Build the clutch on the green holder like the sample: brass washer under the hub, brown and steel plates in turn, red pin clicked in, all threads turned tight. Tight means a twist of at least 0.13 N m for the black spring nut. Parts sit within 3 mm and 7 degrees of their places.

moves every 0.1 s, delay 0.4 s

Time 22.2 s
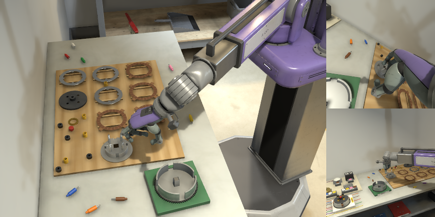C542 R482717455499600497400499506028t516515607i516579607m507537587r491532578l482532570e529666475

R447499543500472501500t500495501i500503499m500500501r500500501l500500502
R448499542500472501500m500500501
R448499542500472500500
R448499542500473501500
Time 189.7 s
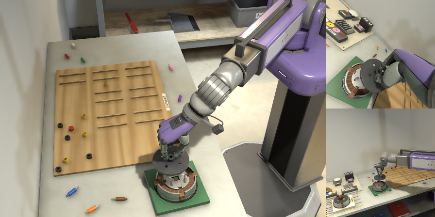C542 R508713435499600501404499472000t515536621i515566623m507533570r492528564l483531556e547662468

hold
hold
hold
R500499501
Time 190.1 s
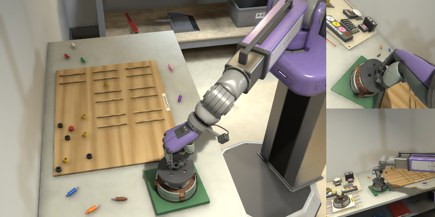C542 R510717433500600500404500472000t515536621i515566623m507533570r492528564l483531556e550666465

hold
hold
hold
hold
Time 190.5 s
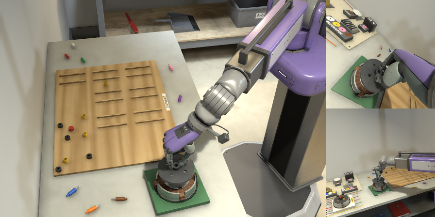C542 R510717433500600500404500472000t515536621i515566623m507533570r492528564l483531556e550666465

Rt502512496
hold
hold
R499498502t502514495i502485496
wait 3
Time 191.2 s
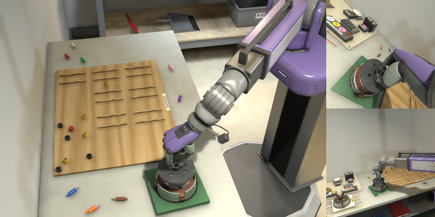C542 R510717433500600500404500472000t515535621i515566623m507533570r492528564l483531556e550666465

R501499501
R502501502498499501500
R503502503496498502500
R503504503497498502500
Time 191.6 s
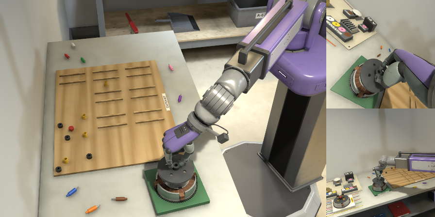C542 R510717433500600500404500472000t515535621i515566622m507533570r492528564l483531556e550666465

R502505502
R500506501
R500505501
R500505501
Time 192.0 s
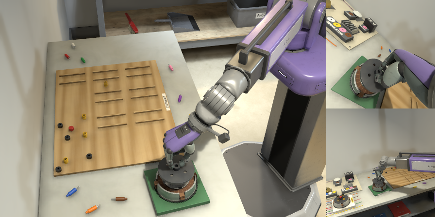C542 R510718433499600499404499471000t515535621i515566622m507533570r492528564l483531556e551667467

R500505501
R500505501
R500505501
R500505501
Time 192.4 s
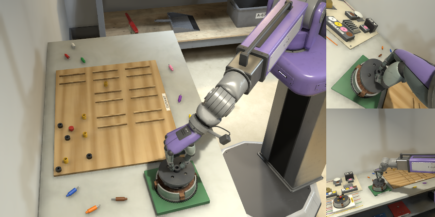C542 R511720433498600497405497470000t515535621i515566622m507533570r492528564l483531556e551669467

R500505501
R500504501
R500504501
R500505501
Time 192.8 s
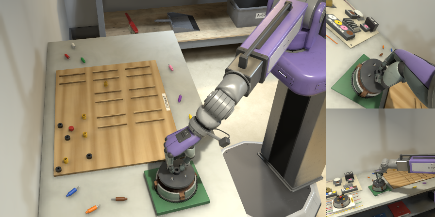C542 R511723433498600497405497470000t515535621i515566622m507533570r492528564l483531556e551671467

R500505502
R501505502
R501505502
R500505501
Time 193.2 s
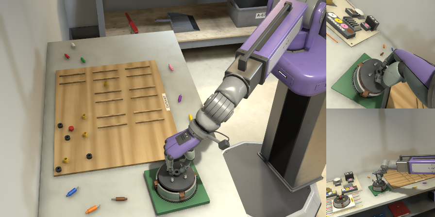C542 R511725433498600497405497470000t515535621i515566622m507533570r492528564l483531556e551673467

hold
R500499501
hold
hold
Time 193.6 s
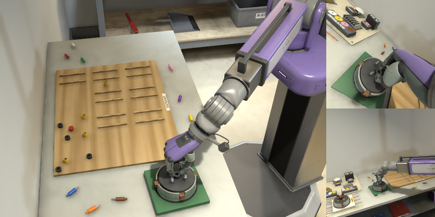C542 R511728433498600497405497470000t515535621i515566622m507533570r492528564l483531556e551675467

R500499501
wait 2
Rt501513495i502487497m500500499
Rt501506498i501494499r500500499
Rt500499500i500501500m500500501r500500499l500500499
Rm500500501r499500500l500500499
Rt500499500r499500500l500500501
Rt500499500i500501500r501500500l500500501
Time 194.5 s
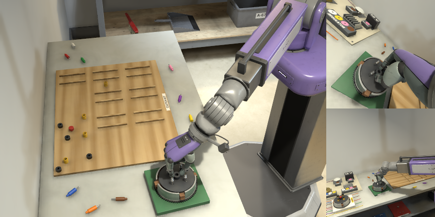C542 R511728433498600497405497470000t515535621i515567622m507533570r492528564l483531556e551675467

Rt500498500i500502500r501500500
hold
Rt500498500m500500501r499500501l500500502
Rt500495500i500502500m499502505r499500503l500499505
Rt500494500m499502510r499502507l500501507
Rm499500509r499502507l500502510
Rm500502508r500501504
R500492501i500499500m500501505r500501503l499501505
R500483501r500501503
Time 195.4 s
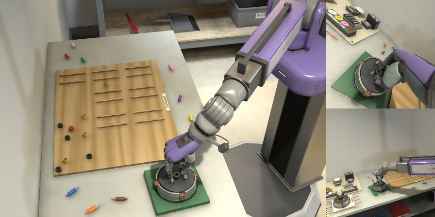C542 R511728433498600497405497470005t515531622i515570622m507533572r492528566l483530557e551675467

R493474506m500501503r500501503l500501502
R482470513m500501503l500501502
R466473524l500500503
R454482533r500500501
